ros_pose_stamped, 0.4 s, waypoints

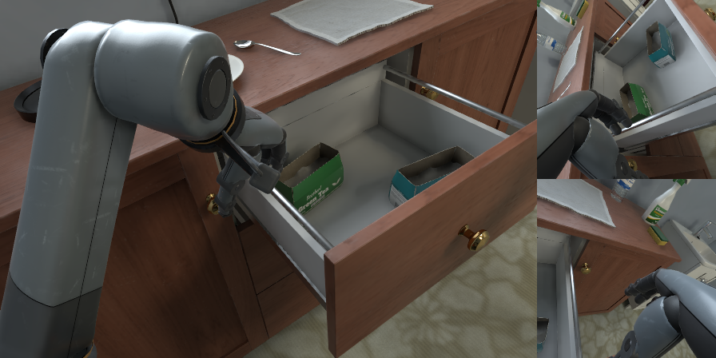R 612 -25 270, 0 0 -100, 100 0 0, 96, tips 17 -13 122, 29 106 124, 6 107 125, -18 107 121. L 383 382 206, 4 30 -95, -91 40 9, 63, tips 17 -5 124, 27 -85 125, 6 -86 125, -16 -85 121. Camera 64 253 519, 71 22 -67, 18 -97 -13
right_pose: {position: {x: 0.6116, y: -0.0246, z: 0.2696}, orientation: {x: -0.707, y: -0.707, z: 0.001, w: 0.001}}
right_gripper: {position: 0.0960}
right_thumb: {thumb_x: 0.0168, thumb_y: -0.0127, thumb_z: 0.1219}
right_index: {index_x: 0.0291, index_y: 0.1059, index_z: 0.1235}
right_middle: {middle_x: 0.0056, middle_y: 0.1070, middle_z: 0.1246}
right_ring: {ring_x: -0.0180, ring_y: 0.1068, ring_z: 0.1211}
left_pose: {position: {x: 0.3826, y: 0.3817, z: 0.2062}, orientation: {x: -0.535, y: 0.831, z: 0.116, w: 0.100}}
left_gripper: {position: 0.0634}
left_thumb: {thumb_x: 0.0170, thumb_y: -0.0053, thumb_z: 0.1239}
left_index: {index_x: 0.0270, index_y: -0.0847, index_z: 0.1248}
left_middle: {middle_x: 0.0056, middle_y: -0.0855, middle_z: 0.1246}
left_ring: {ring_x: -0.0160, ring_y: -0.0852, ring_z: 0.1211}

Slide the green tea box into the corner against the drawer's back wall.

right_pose: {position: {x: 0.6637, y: -0.0608, z: 0.2698}, orientation: {x: -0.707, y: -0.707, z: 0.000, w: 0.000}}
left_pose: {position: {x: 0.4318, y: 0.3408, z: 0.2093}, orientation: {x: -0.257, y: 0.907, z: 0.269, w: 0.199}}
left_gripper: {position: 0.0312}
left_thumb: {thumb_x: 0.0171, thumb_y: -0.0214, thumb_z: 0.1239}
left_index: {index_x: 0.0254, index_y: -0.0660, index_z: 0.1249}
left_middle: {middle_x: 0.0056, middle_y: -0.0663, middle_z: 0.1247}
left_ring: {ring_x: -0.0144, ring_y: -0.0660, ring_z: 0.1211}
